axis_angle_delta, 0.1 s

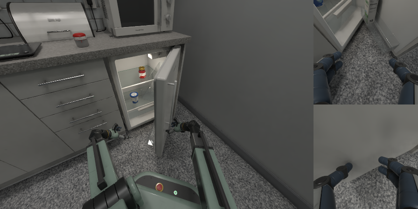R 602 61 332, 31 64 -71, 90 -43 0, 55, tips 0 -37 146, 12 35 147, -12 35 147. L 470 410 316, 64 -30 -71, -42 -91 1, 102, tips 0 60 146, 12 -59 147, -12 -59 147. Camera 41 22 1090, 72 19 -67, 26 -97 0

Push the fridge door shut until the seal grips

right position: -0.2 6.7 0.0; rotation: -0.05 -0.01 1.00 0.5; gripper: 5.8; thumb: 0.0 -0.2 0.0; index: 0.0 0.0 0.0; middle: 0.0 0.0 0.0
left position: 0.0 0.1 0.0; rotation: 0.96 0.26 0.01 0.5; gripper: 10.2; thumb: 0.0 0.0 0.0; index: 0.0 0.0 0.0; middle: 0.0 0.0 0.0
